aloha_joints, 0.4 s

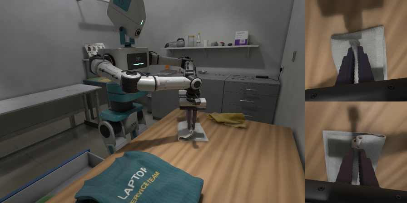R joints 78 17 -86 68 -94 83 115, 536 -61 878, -5 13 -99, -90 -43 -1, 12. L joints 81 31 -94 99 80 -75 5, 468 82 877, 7 -12 -99, 90 45 1, 8. Torso joints 394. Base. Camera 818 -864 1299, -52 79 -31, 84 54 -3
[1.420, 0.534, -1.647, 1.719, 1.394, -1.306, 0.095, 0.06, 1.360, 0.301, -1.494, 1.189, -1.637, 1.441, 2.004, 0.10, 0.394, 0.000, 0.000, 0.000]

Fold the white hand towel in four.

[1.396, 0.525, -1.668, 1.626, 1.393, -1.260, 0.016, 0.04, 1.336, 0.214, -1.503, 1.022, -1.650, 1.404, 1.924, 0.06, 0.395, 0.000, 0.000, 0.000]
